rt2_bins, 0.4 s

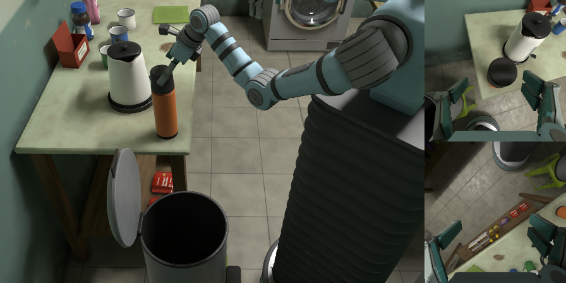R 553 -212 1126, 0 0 -100, 0 100 0, 120. L 595 224 1084, 53 16 -84, 45 -89 11, 102. Camera -180 892 1779, 47 -53 -70, -74 -67 0

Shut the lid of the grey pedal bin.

0 128 128 128 128 128 128 0 94 174 146 122 107 182 62
